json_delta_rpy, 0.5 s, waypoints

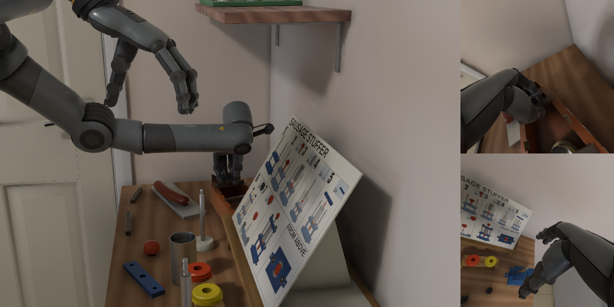R 505 14 440, 0 0 -100, 100 0 0, 96, tips 17 -13 122, 29 106 123, 6 107 125, -18 107 121. L 497 634 85, 8 -1 -100, 57 -82 5, 8, tips 17 -34 123, 25 -59 125, 6 -58 124, -13 -56 120. Base. Camera 764 -657 588, -20 93 -31, 98 20 -1

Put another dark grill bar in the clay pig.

{"right": {"position": {"x": -0.2, "y": 0.3, "z": 0.1}}, "left": {"position": {"x": -1.8, "y": 0.2, "z": -5.2}, "rotation": {"roll": 4.6, "pitch": 0.5, "yaw": -4.7}, "grip": 0.00, "thumb": {"thumb_x": 1.4, "thumb_y": -15.1, "thumb_z": -4.7}, "index": {"index_x": -0.9, "index_y": 8.0, "index_z": -3.0}, "middle": {"middle_x": 0.0, "middle_y": 3.5, "middle_z": -1.4}, "ring": {"ring_x": 0.0, "ring_y": 2.1, "ring_z": -0.8}}}
